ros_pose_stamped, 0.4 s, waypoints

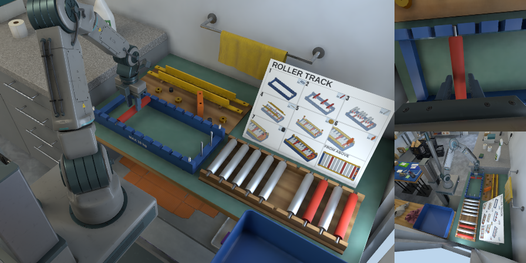R 444 205 71, 1 0 -100, 1 -100 0, 33. Base. Camera -247 -539 912, 59 39 -70, 56 -83 1
pose: {position: {x: 0.4438, y: 0.2049, z: 0.0712}, orientation: {x: -1.000, y: -0.003, z: -0.003, w: 0.000}}
gripper: {position: 0.0330}
base: {forward: 0.0000, left: 0.0000, turn_left: 0.000}

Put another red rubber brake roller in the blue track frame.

pose: {position: {x: 0.4445, y: 0.1306, z: 0.1074}, orientation: {x: -1.000, y: -0.009, z: -0.002, w: 0.002}}
gripper: {position: 0.0360}
base: {forward: 0.0002, left: 0.0000, turn_left: -0.001}
